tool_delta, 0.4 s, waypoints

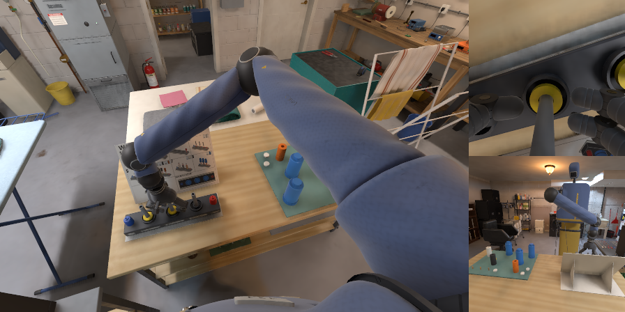R -278 804 407, 3 100 5, -99 2 11, 47, tips 0 -36 159, 15 34 160, -15 34 160. Head -9 48. Camera 877, 0 74 67, 100 0 0

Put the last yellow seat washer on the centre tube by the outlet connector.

R491489421500500500501t500500500i500501500m500500500 E500500
